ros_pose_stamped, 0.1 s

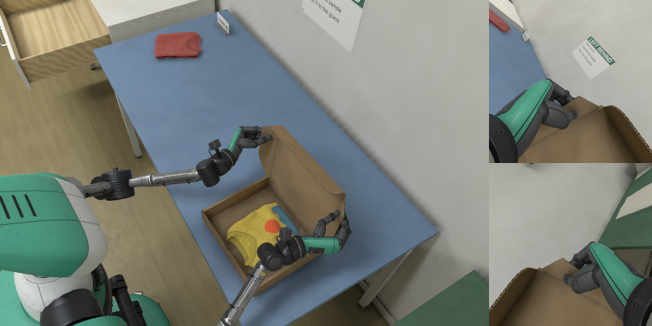R 742 -179 265, 88 47 -1, 47 -88 0, 0, tips 15 36 123, 20 49 124, 4 49 124, -13 49 122, -28 54 109. L 720 156 268, 93 -36 0, -36 -93 1, 0, tips 16 -38 123, 25 -51 125, 5 -51 124, -12 -51 121, -28 -61 108. Base. Camera 245 -504 1194, 31 52 -80, 87 -50 1
right_pose: {position: {x: 0.7415, y: -0.1789, z: 0.2650}, orientation: {x: -0.688, y: -0.171, z: -0.685, w: 0.169}}
right_gripper: {position: 0.0000}
right_thumb: {thumb_x: 0.0153, thumb_y: 0.0357, thumb_z: 0.1232}
right_index: {index_x: 0.0202, index_y: 0.0491, index_z: 0.1241}
right_middle: {middle_x: 0.0037, middle_y: 0.0488, middle_z: 0.1236}
right_ring: {ring_x: -0.0127, ring_y: 0.0487, ring_z: 0.1217}
right_little: {little_x: -0.0281, little_y: 0.0536, little_z: 0.1091}
left_pose: {position: {x: 0.7197, y: 0.1557, z: 0.2684}, orientation: {x: 0.696, y: -0.127, z: 0.695, w: 0.131}}
left_gripper: {position: 0.0000}
left_thumb: {thumb_x: 0.0162, thumb_y: -0.0377, thumb_z: 0.1235}
left_index: {index_x: 0.0251, index_y: -0.0506, index_z: 0.1250}
left_middle: {middle_x: 0.0046, middle_y: -0.0509, middle_z: 0.1238}
left_ring: {ring_x: -0.0123, ring_y: -0.0508, ring_z: 0.1213}
left_little: {little_x: -0.0275, little_y: -0.0613, little_z: 0.1084}
base: {forward: 0.0000, left: 0.0000, turn_left: 0.000}

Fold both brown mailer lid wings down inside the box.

right_pose: {position: {x: 0.7365, y: -0.1745, z: 0.2656}, orientation: {x: -0.693, y: -0.138, z: -0.693, w: 0.141}}
right_thumb: {thumb_x: 0.0174, thumb_y: 0.0646, thumb_z: 0.1102}
right_index: {index_x: 0.0194, index_y: 0.0329, index_z: 0.1159}
right_middle: {middle_x: 0.0047, middle_y: 0.0425, middle_z: 0.1204}
right_ring: {ring_x: -0.0117, ring_y: 0.0444, ring_z: 0.1192}
right_little: {little_x: -0.0270, little_y: 0.0506, little_z: 0.1081}
left_pose: {position: {x: 0.7156, y: 0.1506, z: 0.2680}, orientation: {x: 0.701, y: -0.096, z: 0.700, w: 0.100}}
left_thumb: {thumb_x: 0.0178, thumb_y: -0.0681, thumb_z: 0.1083}
left_index: {index_x: 0.0200, index_y: -0.0371, index_z: 0.1188}
left_middle: {middle_x: 0.0048, middle_y: -0.0451, middle_z: 0.1208}
left_ring: {ring_x: -0.0112, ring_y: -0.0436, ring_z: 0.1176}
left_little: {little_x: -0.0273, little_y: -0.0620, little_z: 0.1084}
